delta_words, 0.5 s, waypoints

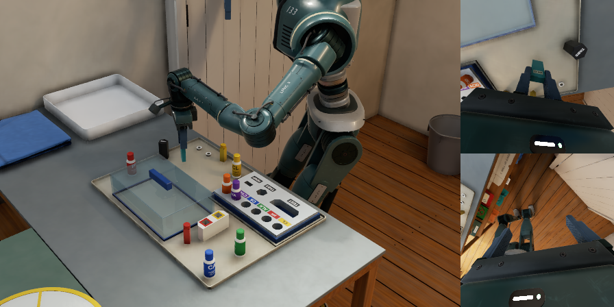R -7 635 2005, 0 100 0, -3 0 100, 110. L -143 885 1494, -1 100 0, -23 0 97, 25. Base. Camera 985, 0 53 85, 100 0 0

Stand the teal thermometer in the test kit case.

R right 0 tipaway 0 L right 163 up 11 near 99 ccw 22 close 6 B500500500
